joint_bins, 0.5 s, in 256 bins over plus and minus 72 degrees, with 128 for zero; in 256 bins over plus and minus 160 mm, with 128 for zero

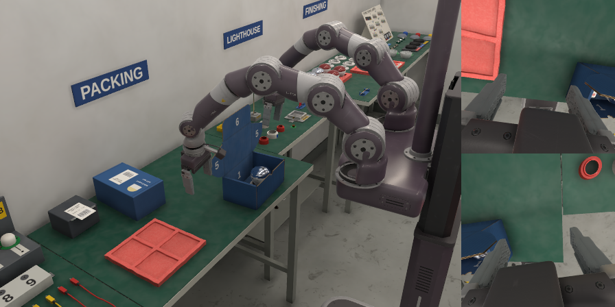R joints 13 43 19 69 14 46 -22, 560 -264 178, 9 16 -98, 0 -99 -16, 94. L joints 15 43 20 70 14 46 -24, 550 277 176, 8 -16 -98, 0 -99 16, 94. Torso joints 774. Base. Camera -187 1233 911, 48 -74 -47, -85 -52 -3

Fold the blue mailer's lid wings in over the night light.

128 129 127 127 128 129 129 255 128 130 127 125 128 130 129 255 128 128 128 128
